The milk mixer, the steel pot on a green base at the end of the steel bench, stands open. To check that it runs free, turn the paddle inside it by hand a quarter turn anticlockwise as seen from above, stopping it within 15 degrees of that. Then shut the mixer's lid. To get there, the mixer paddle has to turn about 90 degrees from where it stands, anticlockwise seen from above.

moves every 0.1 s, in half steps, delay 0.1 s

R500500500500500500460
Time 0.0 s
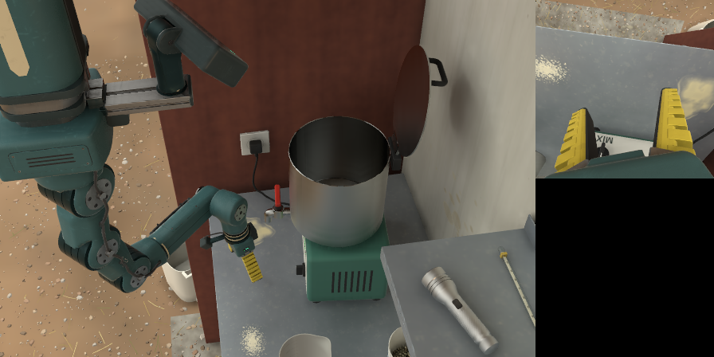C547 R469867520510599501451504587092e408799469

R495494498504510500460
R486484496511524499460
R480470493519544497461
R478456494526562497500
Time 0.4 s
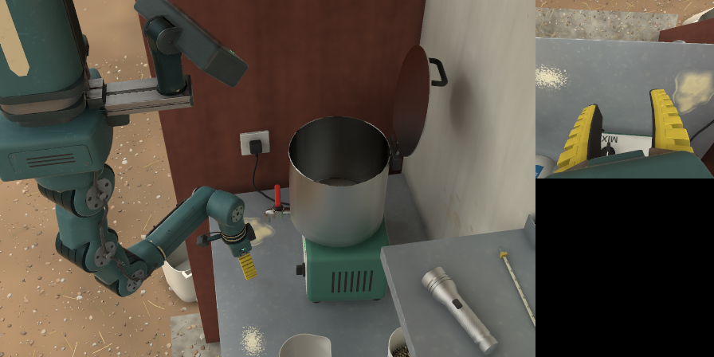C547 R466863519512599507467498595059e405799464

R481446494530574500500
R484440495530576504500
R489438497529576507500
R492438498529576507500
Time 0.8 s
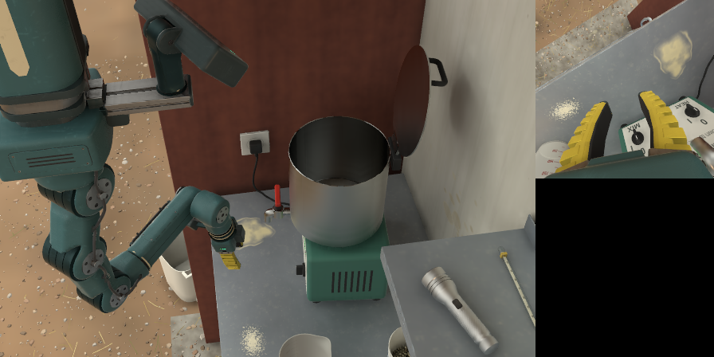C547 R463852518517597519515479596046e399798456

R495438498528576510500
R495438498528576514500
R498436501529574516500
R500436500529574516500
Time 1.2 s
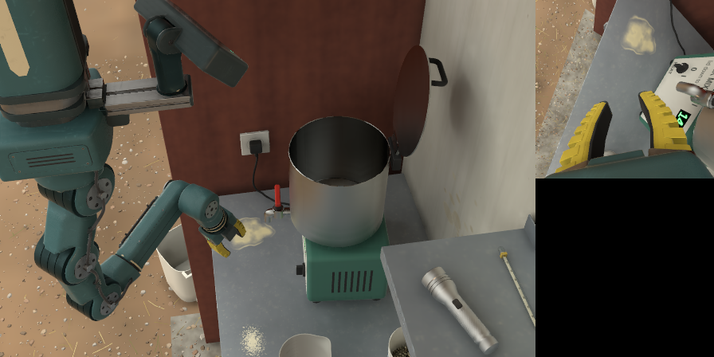C547 R462837517523593529571463560046e395796450

R502436499528574519500
R502436499529574521500
R503436501530574522500
R504436503530572522500
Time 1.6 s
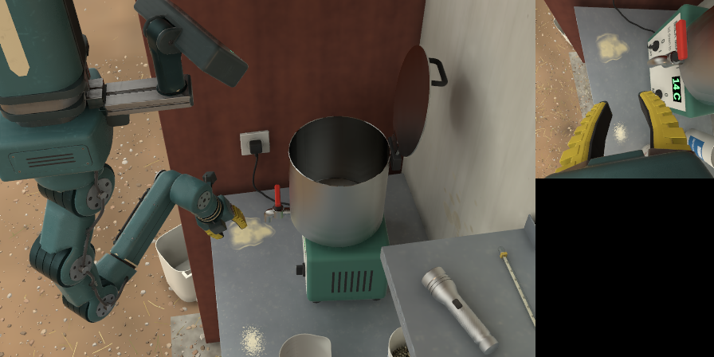C547 R462822517528589535595469505046e394795449

R505436502531570524500
R507438501532570526500
R508436502532572526500
R510434501532570526500
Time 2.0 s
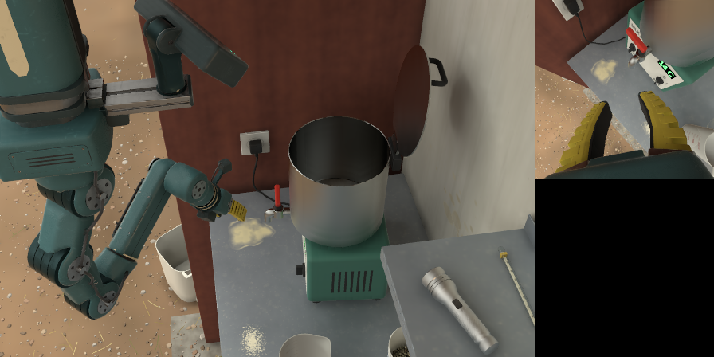C547 R463808517532586540586491450046e396795451

R512436501533570528500
R514438501533570528500
R520438503533568528500
R523438501534568529500
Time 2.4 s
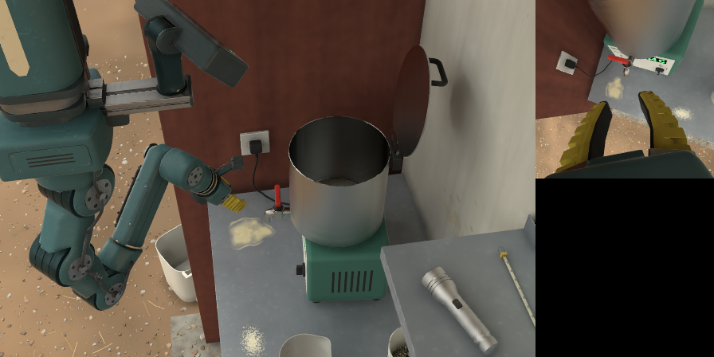C547 R466796518536583543554519418046e398794455

R528442501534568529500
R534444500534568529500
R543450499534568529500
R550458500532570530500
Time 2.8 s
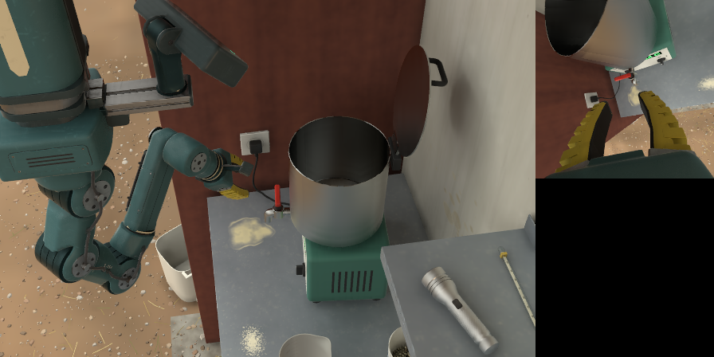C547 R474782518541580545495551414046e407792466

R550470500528562526500
R546480500520552521500
R534490500515538515500
R523496501510526510500
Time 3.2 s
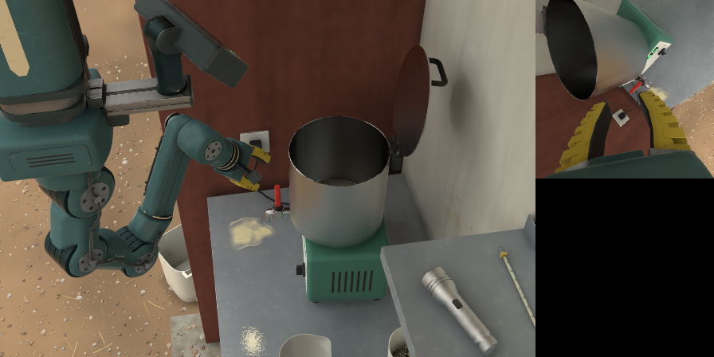C547 R483778518544580541457559432046e414789472

R513500500506516506500
hold
hold
hold
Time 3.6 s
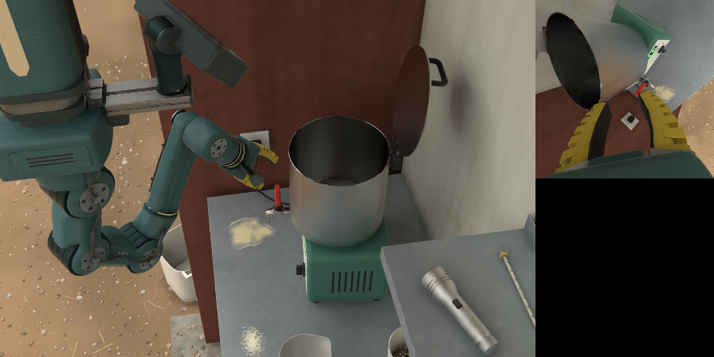C547 R485777518545580540448560439046e416789474

R500496500
R500482500e489470488
R500464500e487452489
R499454498e494450494
R500456500e499456498
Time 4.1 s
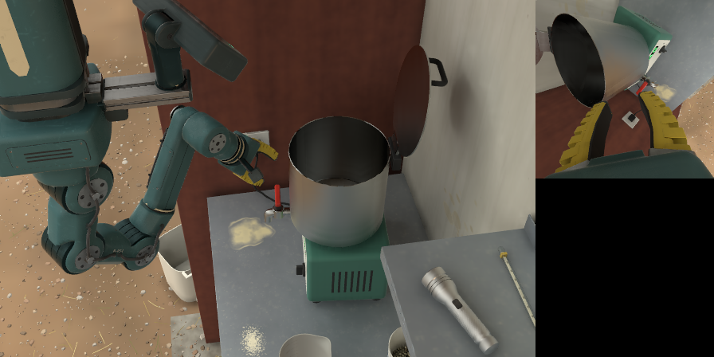C547 R485772518545580540448560438046e415781473

R500462500e496460497
R500478500e496476497
hold
hold
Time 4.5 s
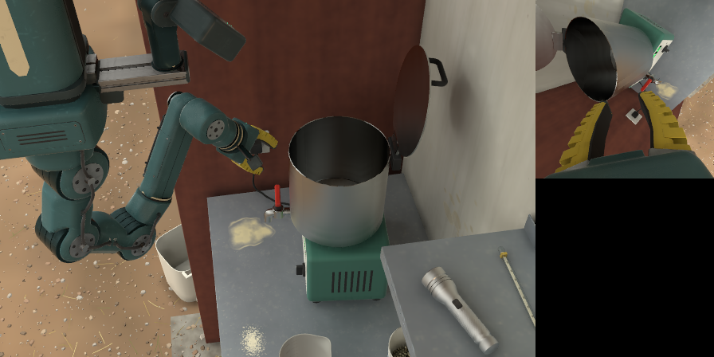C547 R485765518545580540449560438046e415775473

hold
hold
hold
B504500500
B517500500
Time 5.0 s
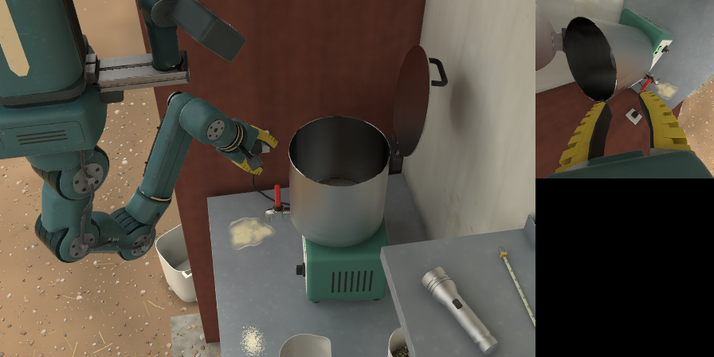C547 R485765518545580540449560438046e415775473

B531500500
B539500500
B536500500
B524500500
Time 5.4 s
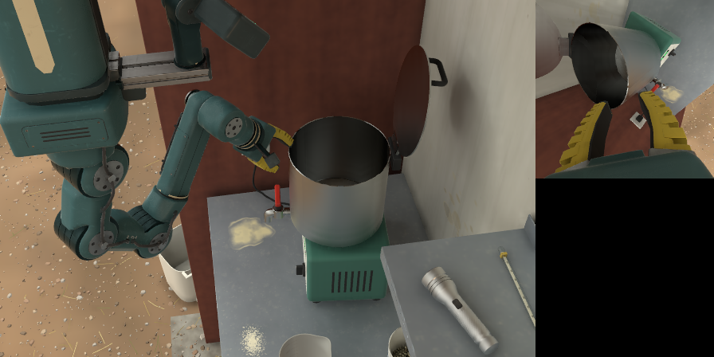C547 R498765519545580540449560438046e430775475

hold
hold
hold
hold
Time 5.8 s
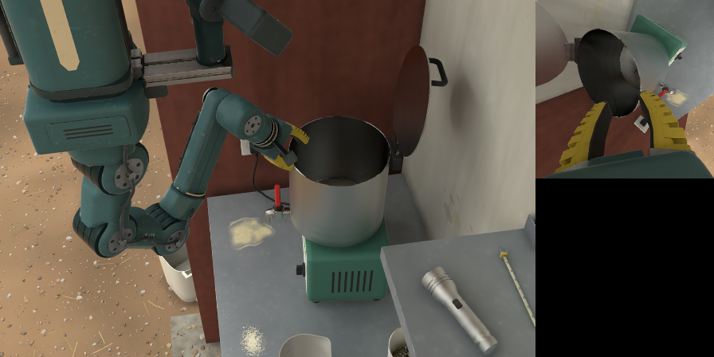C547 R502765520545580540448560438046e432775475

hold
hold
R506500503505508504500
R514502508508518511500
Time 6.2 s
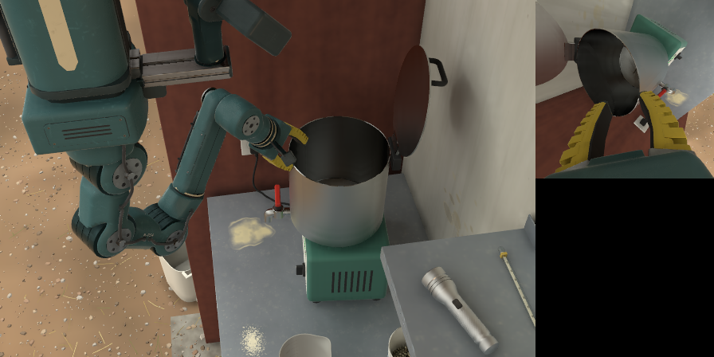C547 R503765520545580540446560440046e432775475

R521502514511528517500
R528502519515536519500
R532504521517540523500
R532506521515540524500
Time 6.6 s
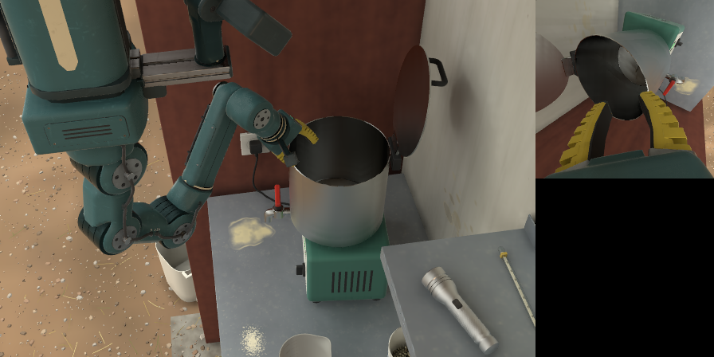C547 R508766524542583537425555463046e437773480

R535508522513540525500
R538510525511540524500
R543516529505540527500
R549522532500536530500
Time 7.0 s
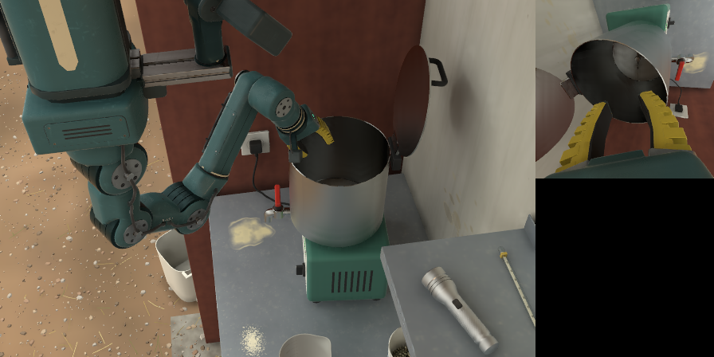C547 R517769530536588531409540491046e446768487

R556536536489526531500
R559552538479514532500
R548570531474504532500
R532584521476500531500
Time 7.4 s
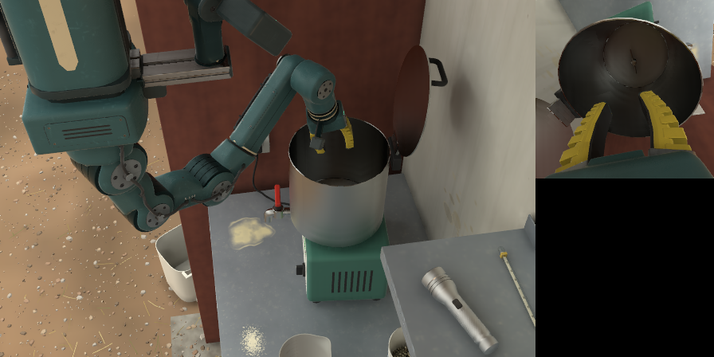C547 R529780537516598514401517500046e460757498

R514596508480500527500
R503600501485498519500
R496604497491498516500
R497602499493498513500
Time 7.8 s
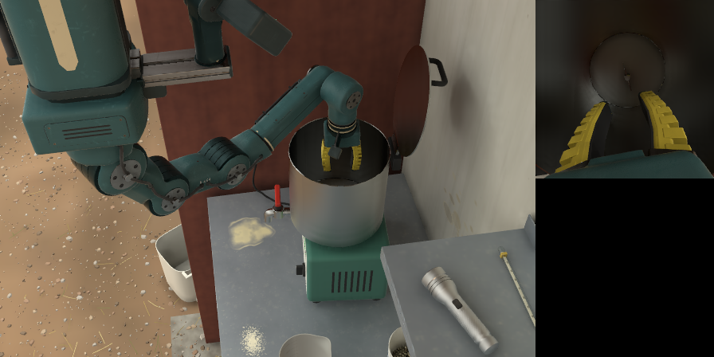C547 R530801538499600502400499499046e466754502

R497600499496498509500
R497598499499500507500
R500590500
R501578502500498500500
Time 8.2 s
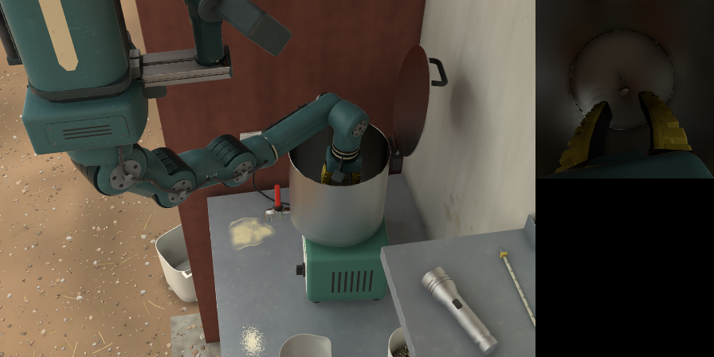C547 R530822538492600500400492500046e469753503

R498564501500498500500
R501550502
R503534501
R501520502
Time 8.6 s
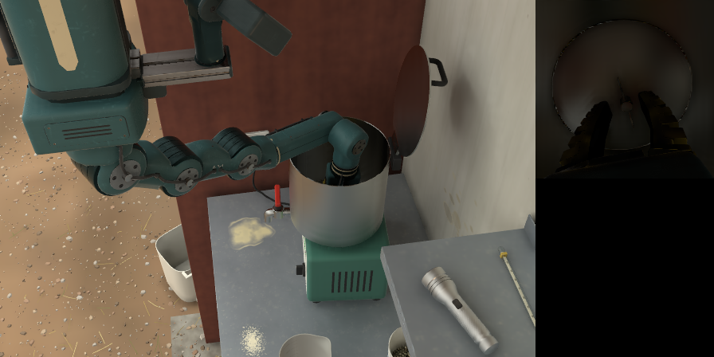C547 R530832538492600500400492499046e471751505

R500510500
R500504500
hold
hold
R500500500500500500460
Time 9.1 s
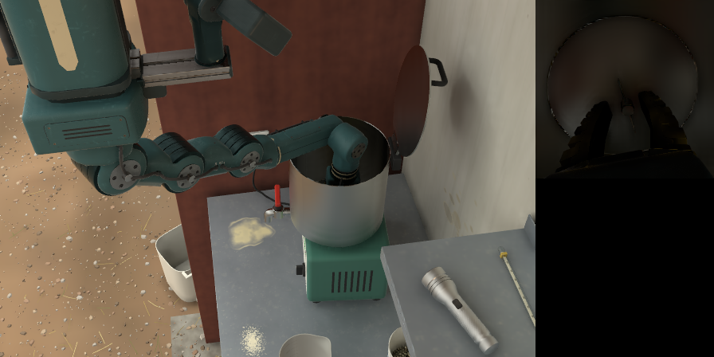C547 R530834538492600500400492499046e472750506

R500500500500500500460
R500500500500500500460
R500500500500500500466
hold
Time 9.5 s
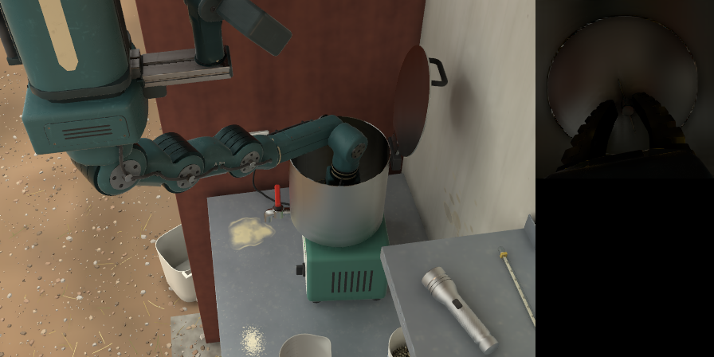C547 R529835538492600500400492499017e472750506

hold
R505500497501498497500
R507500496502484499500
R507502496502466499500
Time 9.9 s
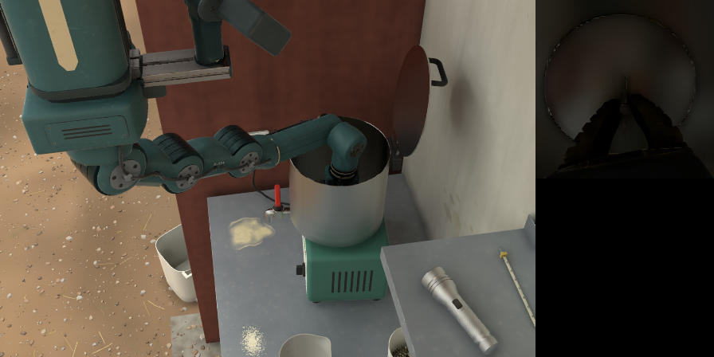C547 R529834539492600501400492497012e471750506

R507502496504446498500
R507500496505432497500
R506500494506424499500
R506502494506422499500
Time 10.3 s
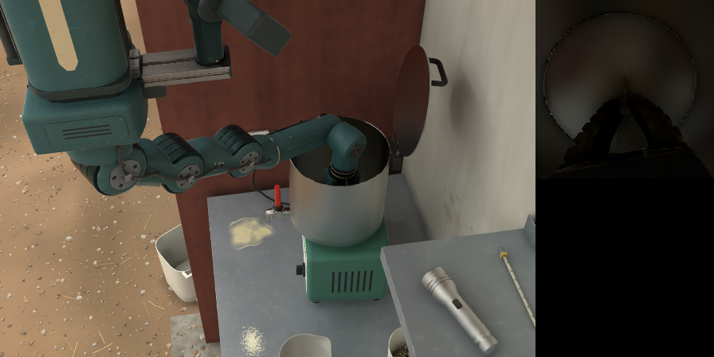C547 R529834539492600500411493456012e471750506

R506502494506422499500
R506500494506422499500
R506500494506422499500
R506500494506424499500
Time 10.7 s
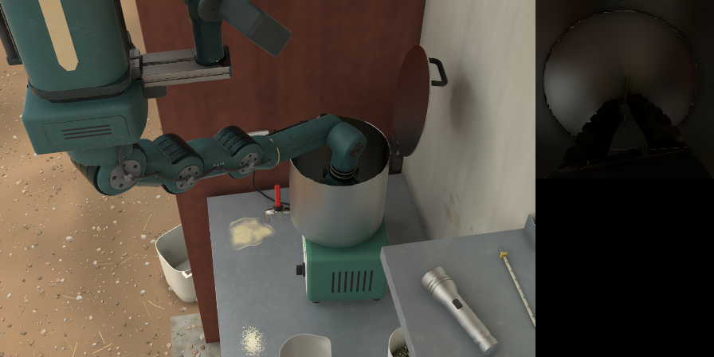C547 R529834539492600500450496414011e471751506

R507500496504434500500
R507500496504446498500
R507500496504462498500
R507500496502474499500
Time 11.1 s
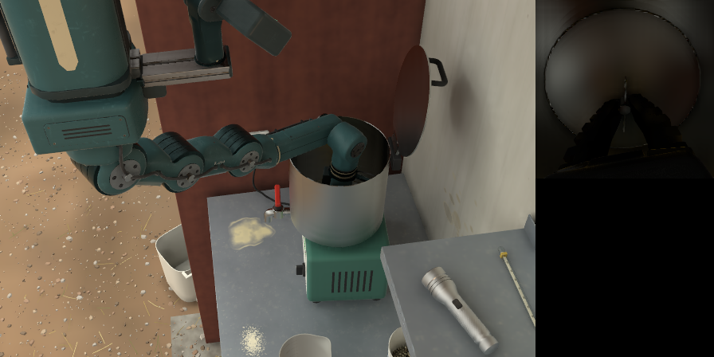C547 R529834539492600500489499401011e471750506

hold
hold
hold
R507500496502484499500
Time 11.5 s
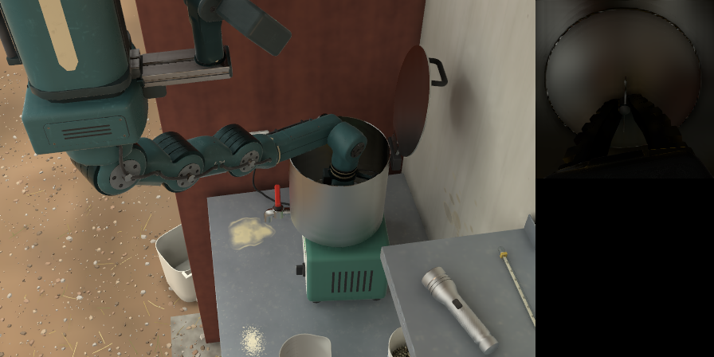C547 R529834539491600500501500400011e472750506

R507500496504468498500
R507500496504464498500
R507500496504464498500
R507500496502470499500
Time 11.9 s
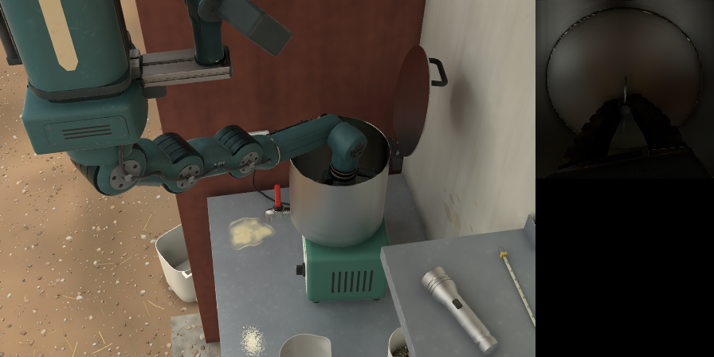C547 R529834539492600500522502402012e472750506

R507500496501478497500
hold
hold
hold
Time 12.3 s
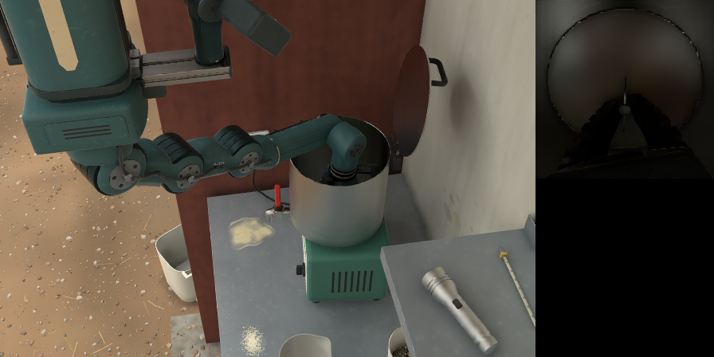C547 R529834539492600500535503406012e471750506

R507498496502500499540
R507496496502500499540
R505490497500500500540
R502482499500500500540
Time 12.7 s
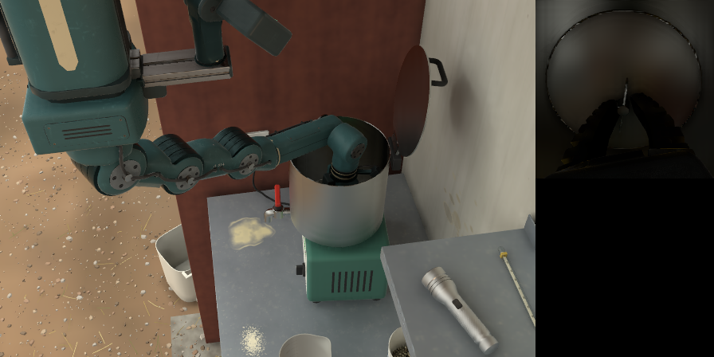C547 R530834538492600501535503406026e471751506

R499466498499502498540
R499446498499504498539
R501422502499506498500
R500402500499508498500
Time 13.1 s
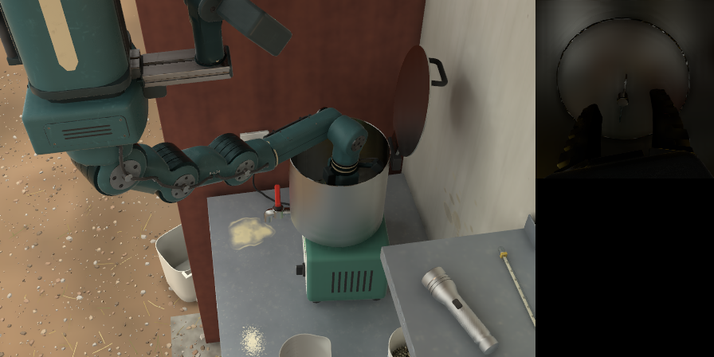C547 R530824538493600501533503406086e468754503

R498394501500508496500
R500394500501508493500
R501394502503508489500
R501392502508510485500
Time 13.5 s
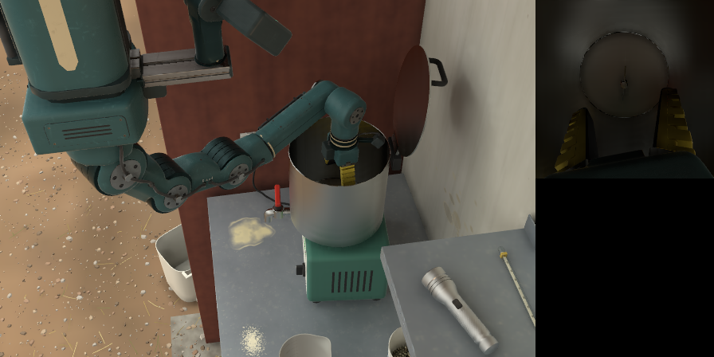C547 R530804538498600501528502404092e466754502

R501392502514510479500
R503392501519508476500
R505392502521508475500
R508392502519510476500
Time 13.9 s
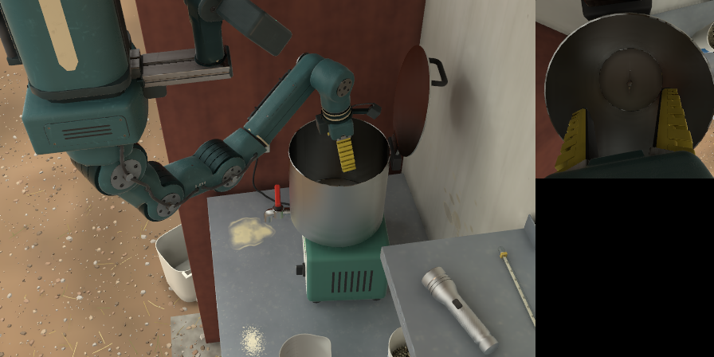C547 R530778538516598513522509403092e461754499

R514394501516508475500
R518394499513508474500
R521394498510510476500
R526396497507510476500
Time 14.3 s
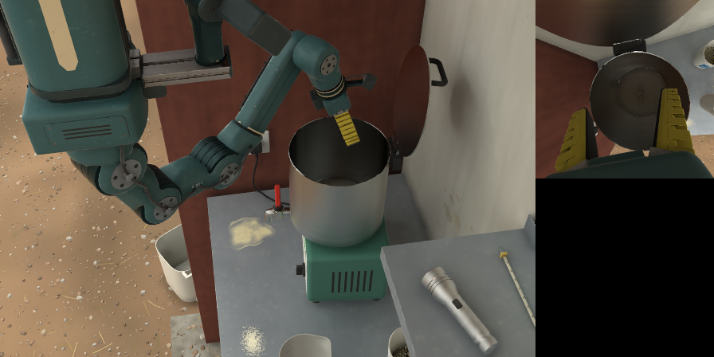C547 R533754538535591523518517403092e462749500

R530396497503510476500
R533398498498512479500
R537398496492514481500
R540402494487514484500e527428533
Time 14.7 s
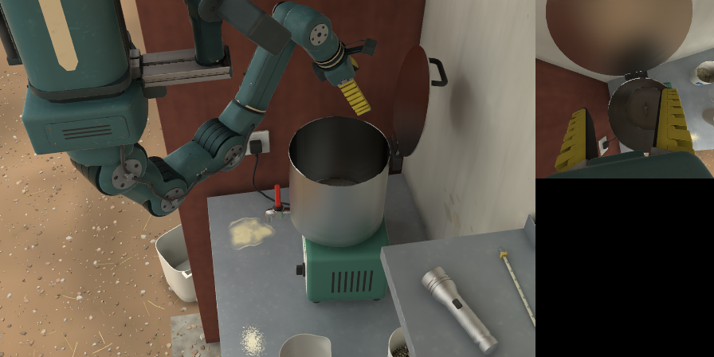C547 R540732537551584520512516402092e466737506

R536418494484512488500e526434536
R529436495483512493500
R520458496486510496500
R515472499489506497500
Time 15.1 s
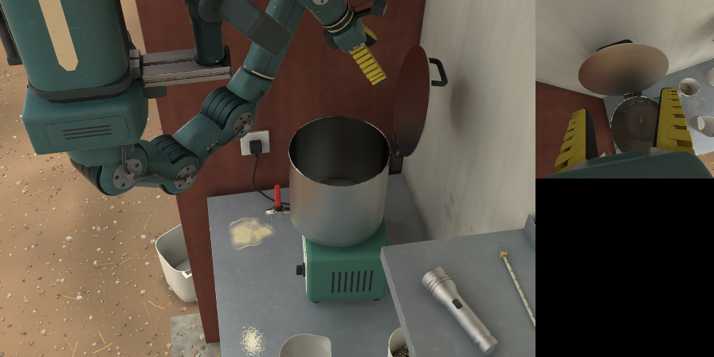C547 R547715536558581505503503400092e470723511

R508488498
hold
hold
hold
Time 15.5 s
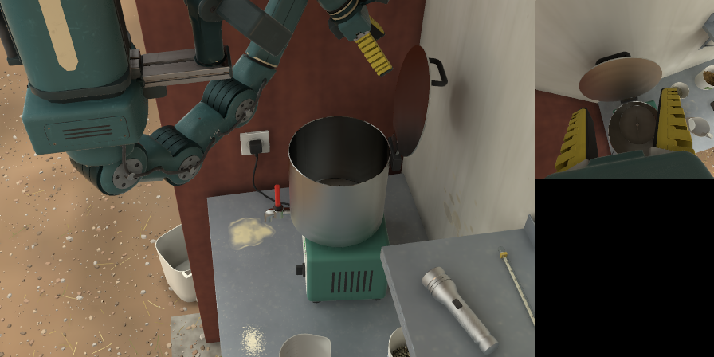C547 R549713536559581501502500400092e471721512

B501500500
B509500500
B524500500
B538500500
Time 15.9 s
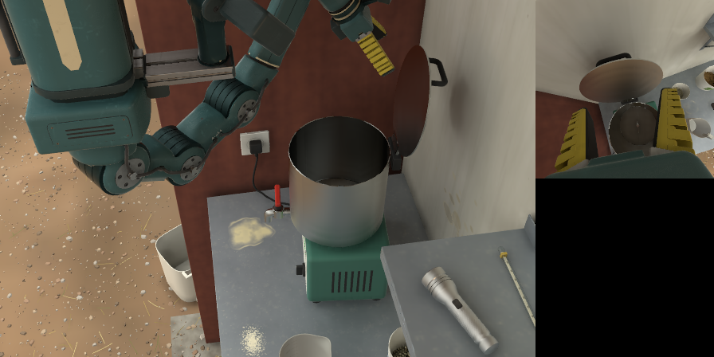C547 R553713536559581501502500400092e475721513

B543500500
B538500499
B524500499
hold
